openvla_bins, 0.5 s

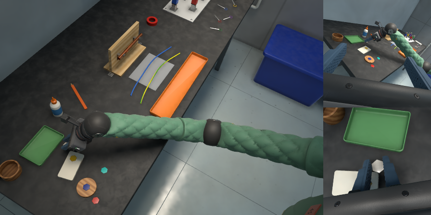R -363 137 1075, -70 39 60, 3 -82 57, 22. L -223 435 640, -21 -78 59, 97 -22 5, 110. Camera 1054, 11 -56 -82

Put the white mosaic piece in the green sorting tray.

56 124 133 125 140 147 45 128 128 128 128 128 128 255
